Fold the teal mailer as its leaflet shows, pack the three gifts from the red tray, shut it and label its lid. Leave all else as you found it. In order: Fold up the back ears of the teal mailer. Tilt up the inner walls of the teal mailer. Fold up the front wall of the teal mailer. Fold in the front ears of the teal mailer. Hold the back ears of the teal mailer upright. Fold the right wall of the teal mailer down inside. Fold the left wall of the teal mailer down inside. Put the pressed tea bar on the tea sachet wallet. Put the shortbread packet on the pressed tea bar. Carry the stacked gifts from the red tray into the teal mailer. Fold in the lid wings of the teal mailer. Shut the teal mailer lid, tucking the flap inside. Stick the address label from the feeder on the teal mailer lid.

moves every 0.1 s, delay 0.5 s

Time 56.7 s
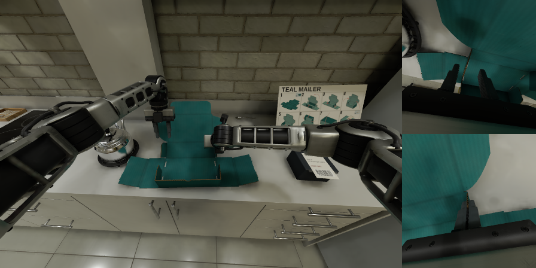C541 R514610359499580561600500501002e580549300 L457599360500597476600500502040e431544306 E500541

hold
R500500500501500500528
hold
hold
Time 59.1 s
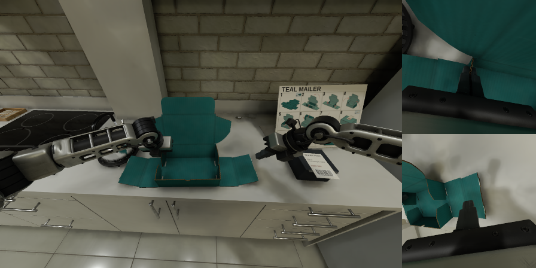C541 R555601334456585527589546502000e621539263 L457612349499590543600500501002e397557286 E500541

hold
hold
R496505501
R494510501
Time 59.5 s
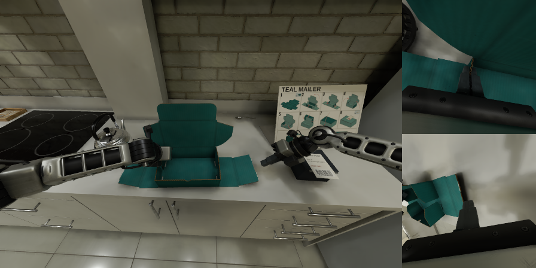C541 R560615335443581513582557501000e619544267 L457613346499580560600500501002e394561281 E500541

R492509501500500501500
R492503501500500502500
R491500500500500502500
R490498500501501503500
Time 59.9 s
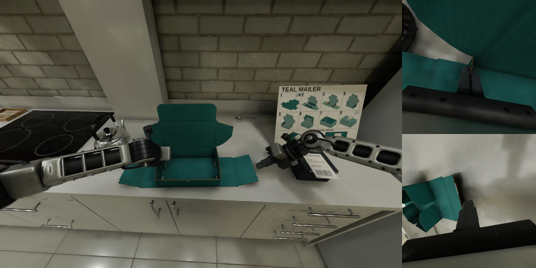C541 R558618336443581513582557500000e617546269 L457613346499580560600500501002e394561281 E500541

R487492502504503507500
R484484505506505510500
R481482505507506508500
R480484505507506503500
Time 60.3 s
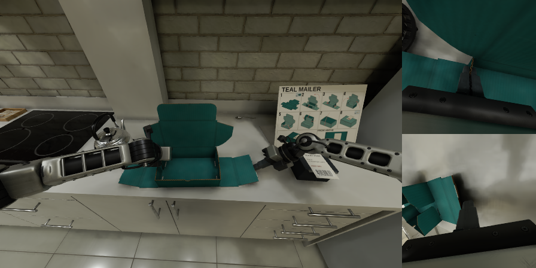C541 R555621336442581513581558501000e616547270 L457613346499580560600500501002e394561281 E500541

R480489505506506499500
R478491505506505497540
R474491503505503496500
R474491501502501495500
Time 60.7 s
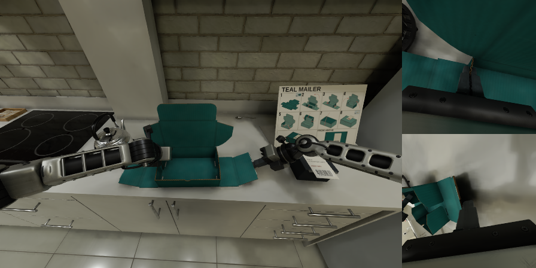C541 R549618337436574519576565500000e617548269 L457613346499580560600500501002e394561281 E500541

R472492500500500499500
R469494500500500505500
R466494500500500508500e489504514
R466494500500500508500
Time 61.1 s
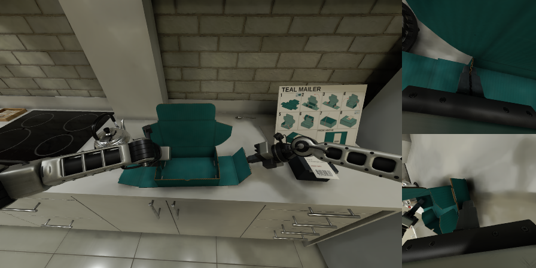C541 R541612339438572531576565500000e617546269 L456613347498580560600500502002e394561281 E500541

R468493500
R471495500500500499500
R478503499500500491500
R487512499500500483500
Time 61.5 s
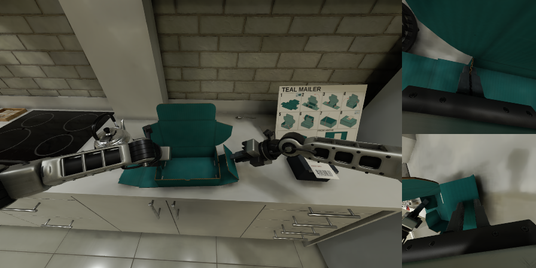C541 R529609339439572533576565501037e614545275 L457613347499580560600500502002e394560281 E500541

R495514500501501478500
R499512502502501477500
R499510503503501477500e475493522
R500510503504502477500e472493522
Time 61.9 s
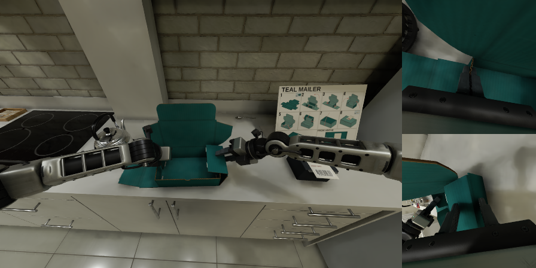C541 R516606339434568533572569501041e608546281 L457613347499580560600500502002e394561281 E500541

R500509504505502478500e470496520
R500510504506502478500e467498519
R499510503505501478500
R501510502503500480482
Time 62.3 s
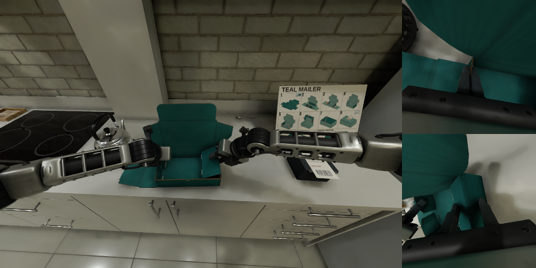C541 R512610339456583535588547501040e599546290 L457613347499580560600500502002e394561281 E500541

R507509501502500489500
R509509500500500499500
R510510500
hold
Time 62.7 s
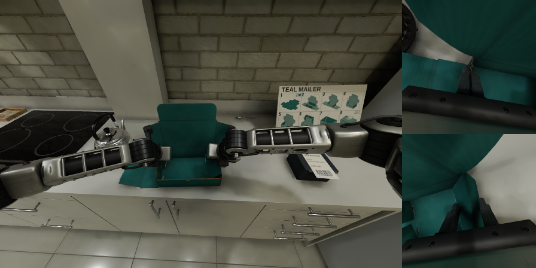C541 R512614340485589542599516501040e587544299 L457613346499580560600500501002e394561281 E500541

hold
hold
R505508500499501498496
R505507500
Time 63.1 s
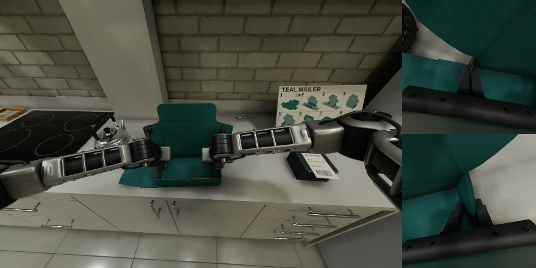C541 R513615341499589546600501502028e581543302 L457613347499580560600500501002e394561281 E500541

hold
hold
hold
hold
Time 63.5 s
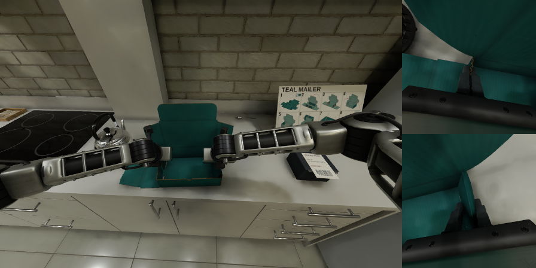C541 R513616341498589546600501502025e581544301 L458613346500580560600500501002e394561281 E500541

hold
hold
hold
hold
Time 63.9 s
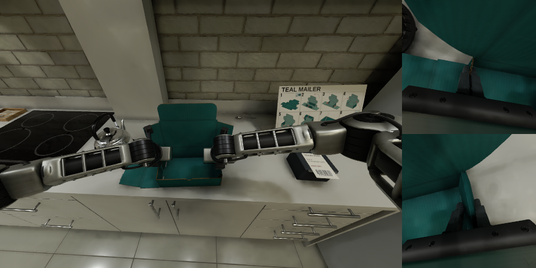C541 R514616341499589546600500501023e581544301 L457613346500580560600500501002e394561281 E500541

hold
hold
hold
hold
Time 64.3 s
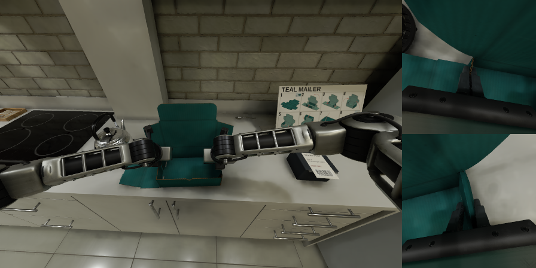C541 R514616341499589545600500501022e581544301 L457613346500580560600500501002e394561281 E500541

R502503500500500500497
R502503500500500500496
R502502500
hold
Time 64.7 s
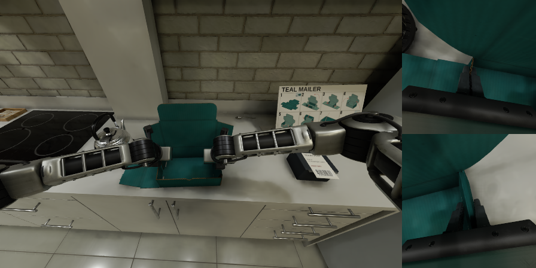C541 R514617341500589545600500501022e581544301 L457613346500580560600500501002e394561281 E500541

hold
R501507499499500500497
R501512499499500500496
R501517498
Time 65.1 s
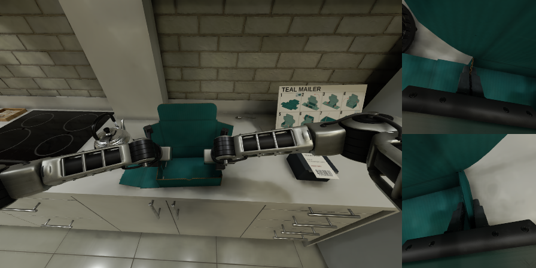C541 R514617341500589546600500501019e581544301 L457613346500580560600500501002e394561281 E500541

R501520497
R501517497
R502516497499500499526
R502513498500500497500
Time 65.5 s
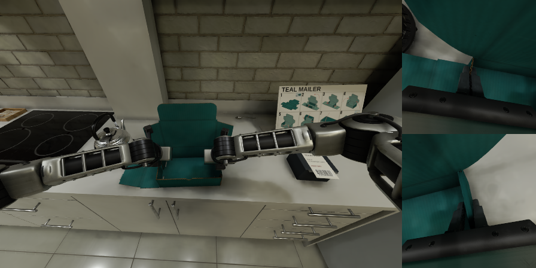C541 R514617341499589546600500501017e581544301 L457613346499580560600500501002e394561281 E500541

R504511499502501495500
R508510500503500487500
R511510500503500480500e474498509
R509511500504500484500
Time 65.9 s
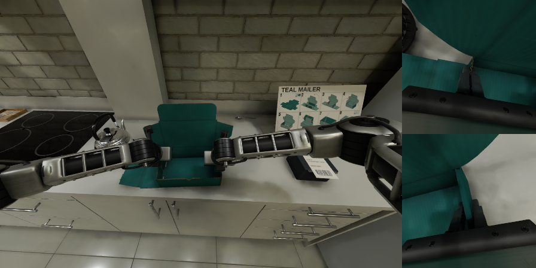C541 R514620341499589545600500501016e581546301 L457613347499580560600500501002e394561282 E500541

R505513500
hold
R502513499
R502510500
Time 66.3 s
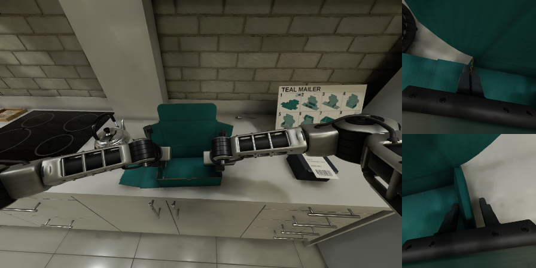C541 R516620340507590542600491502043e578545303 L457613346499580560600500501002e394561281 E500541

R502507501
R502506501
hold
hold
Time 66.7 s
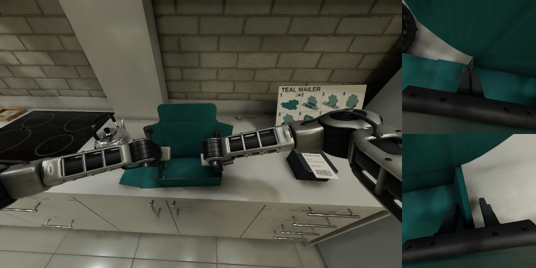C541 R518620341519589542598478502042e572544305 L457613347499580560600500501002e394561282 E500541

hold
hold
hold
R498502501502500506497
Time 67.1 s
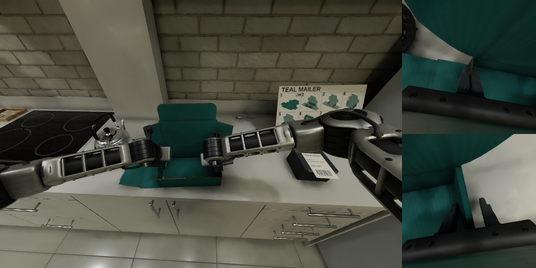C541 R518620340519588543597478502043e572544304 L457613346499580560600500501002e394561281 E500541

R494496501502501513500
R493494502503501516497
R493495501502500514497
R496498500501500509497
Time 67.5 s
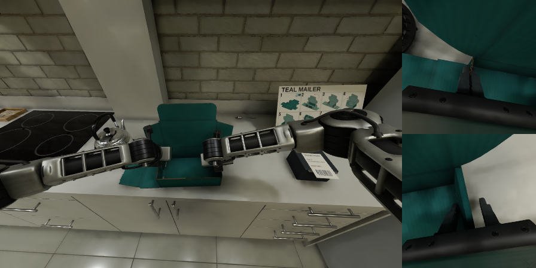C541 R518620341520588543597478502043e572544304 L457613346499580560600500501002e394561281 E500541

R499499501501500504497
R500500500500500501497
R500500500500500500497
R500500500500500499497
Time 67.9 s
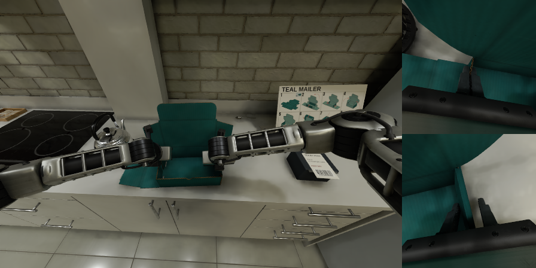C541 R516618341507589544600492501038e578544302 L457613346499580559600500501002e394560281 E500541

R500500500500500499497
R500500500500500500497
R500501500500500500497
R500501500500500500497
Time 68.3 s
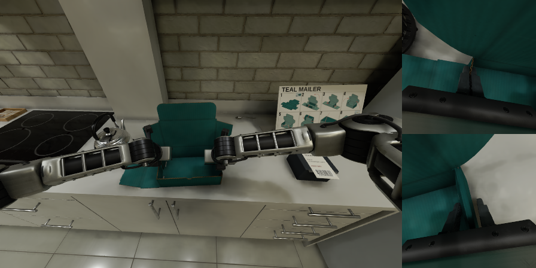C541 R515618341500589545600500501033e581545301 L457613346499580560600500501002e394561281 E500541

R500500500500500500497
R501500500500500500497
R501500500500500500497
R500500500500500500497
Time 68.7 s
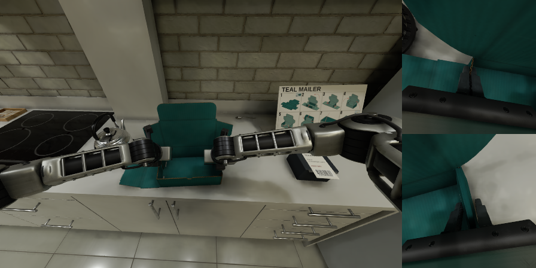C541 R515618341500589545600500501027e581545301 L457613346499580560600500501002e394561281 E500541

R500500500500500500497
R500500500500500500497
hold
R500500500500500500497
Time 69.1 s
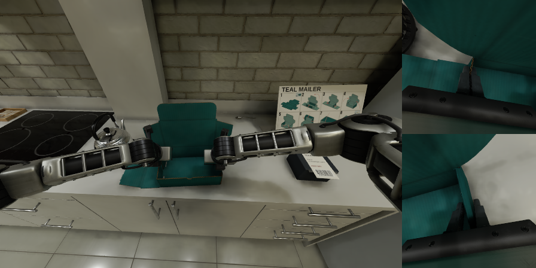C541 R515618341500589545600500501021e581545301 L457613346499580560600500501002e394561281 E500541

hold
R500500500500500499497
hold
R499500500500500499497
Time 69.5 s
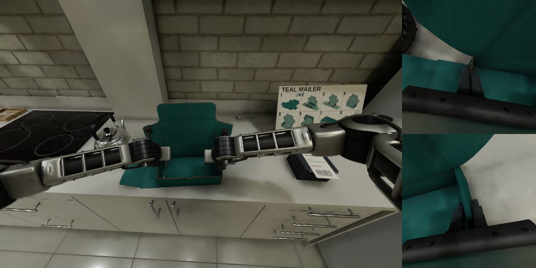C541 R515618341500589545600500501016e581545301 L457613346499580560600500501002e394561281 E500541

hold
hold
hold
R499500501500501500500
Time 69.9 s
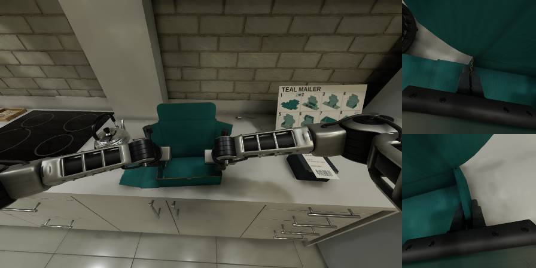C541 R515618341499589545600500501013e581545301 L457613346499580560600500501002e394561281 E500541

R499500501500501500497
hold
hold
hold
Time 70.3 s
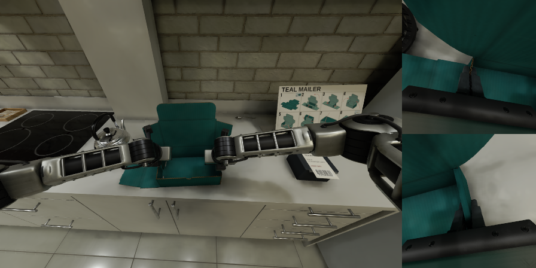C541 R515618341500589545600500502011e581545301 L457613347499580560600500502002e394561281 E500541

hold
hold
R499505500500501500496
R499511499500501500508
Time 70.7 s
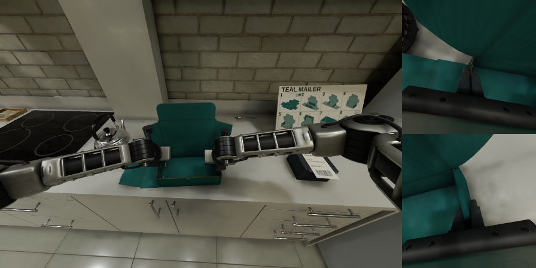C541 R515618341499589545600500502010e582545301 L457613347499580560600500502002e394561281 E500541

R500515499
R500519498500502499508
R500516498
R500514499501501498532
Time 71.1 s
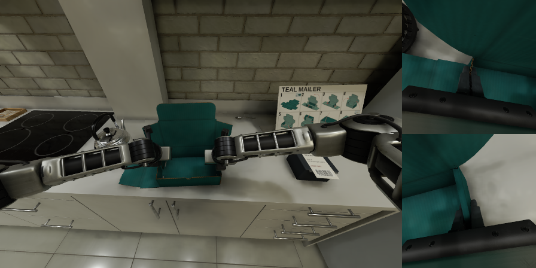C541 R515618341499589545600500502009e582545301 L457613347499580560600500502002e394561281 E500541

R501512499502501497500
R503509500503501494500
R507508500503501485500
R511509500503501479500e471498510
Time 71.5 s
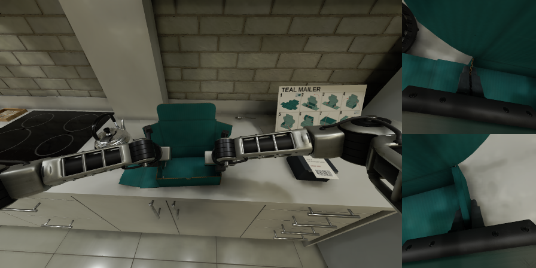C541 R515620341499590544600501502010e581546301 L457613347499580560600500502002e394561281 E500541

R508510500504501484500
R504512500
hold
hold
